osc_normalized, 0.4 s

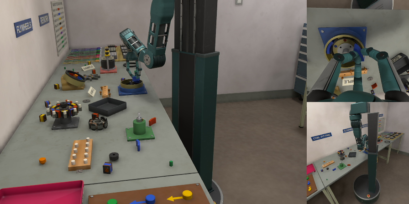R 21 -331 879, 6 14 -99, 86 49 12, 4, tips 0 -6 153, 14 8 152, -7 4 152. Base. Camera 965 1040 1321, -58 -74 -34, -78 62 -2

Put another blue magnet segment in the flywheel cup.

[0.006, 0.014, -0.121, 0.007, -0.013, -0.014, 1.00, 0.000, 0.000, 0.000, 0.000, 0.000, 0.000, 0.000, 0.000, 0.000, 0.000, 0.000, 0.000]
